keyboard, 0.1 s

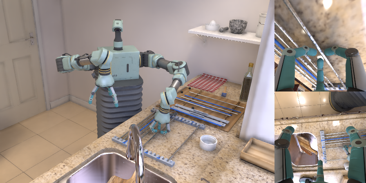R -153 637 1262, 1 100 0, 95 -1 31, 142, tips 0 -82 147, 71 41 147, -71 41 147. L 147 867 1318, -14 98 11, 81 18 -56, 23, tips 0 20 133, 17 -9 132, -17 -10 132. Base. Camera 1128, 1 42 91, 100 -2 0

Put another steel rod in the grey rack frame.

L> d1 r13 w1
